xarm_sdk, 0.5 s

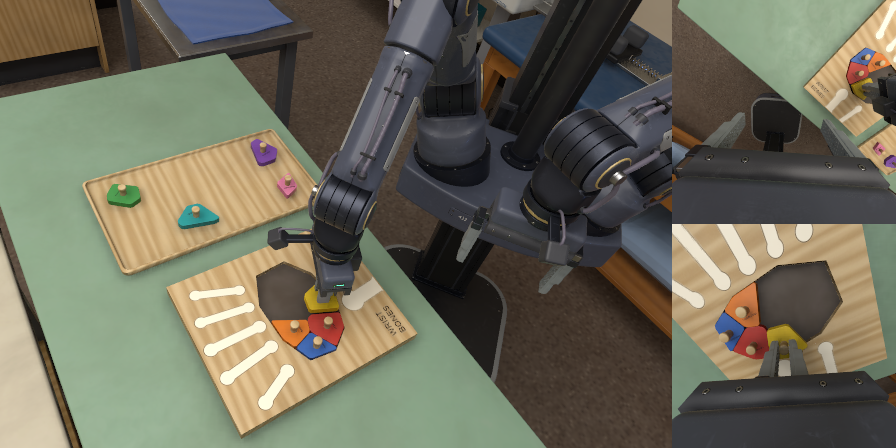R 476 -275 55, 0 0 -100, -85 -52 0, 13. L 445 -37 240, 0 0 -100, 0 -100 0, 110. Base. Camera 946 -199 787, -64 -11 -76, -35 93 16
right.set_servo_cartesian([476.1, -275.2, 55.2, 179.8, -0.1, -58.7])
right.set_gripper_position(103)
left.set_servo_cartesian([444.5, -37.0, 239.8, -179.9, 0.1, 0.0])
left.set_gripper_position(850)
base.move(0.0, 0.0, 0.0)

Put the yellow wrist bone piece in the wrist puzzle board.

right.set_servo_cartesian([476.4, -272.7, 43.1, 179.8, 0.1, -58.5])
right.set_gripper_position(3)
left.set_servo_cartesian([444.6, -36.9, 239.8, -179.9, 0.1, 0.0])
